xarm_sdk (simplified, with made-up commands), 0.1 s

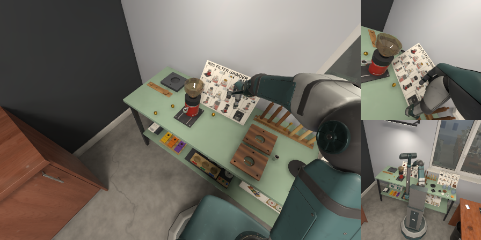R 570 307 319, 3 3 -100, 88 48 4, 42, tips 15 4 125, 15 80 126, 6 43 74. Base. Head 37 54. Camera -1 217 861, 47 35 -81, 60 -80 0
arm.set_servo_cartesian([569.9, 306.6, 318.9, 177.7, -0.8, 118.5])
arm.set_gripper_position(376)
arm.move_thumb(15.1, 4.1, 125.1)
arm.move_index(15.3, 79.6, 125.7)
arm.move_middle(5.9, 43.5, 74.3)
base.move(0.0, 0.0, 0.0)
head.move(36.5, 54.3)

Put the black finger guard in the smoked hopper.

arm.set_servo_cartesian([565.7, 251.4, 309.0, 178.0, -0.2, 114.3])
arm.set_gripper_position(285)
arm.move_thumb(15.2, 11.7, 124.7)
arm.move_index(15.3, 71.3, 125.7)
arm.move_middle(5.8, 43.5, 74.2)
